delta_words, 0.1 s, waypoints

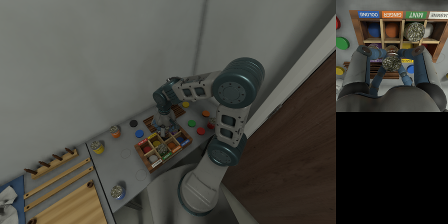R -18 629 398, 0 100 0, -99 0 14, 46, tips 0 -33 157, 33 0 157, 0 32 157, -32 0 157. Base. Camera 756, 0 77 64, 100 0 0

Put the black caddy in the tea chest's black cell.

R down 3 near 1 tipaway 0 close 14t500516494i475500489m500475488r523500490 B500500500
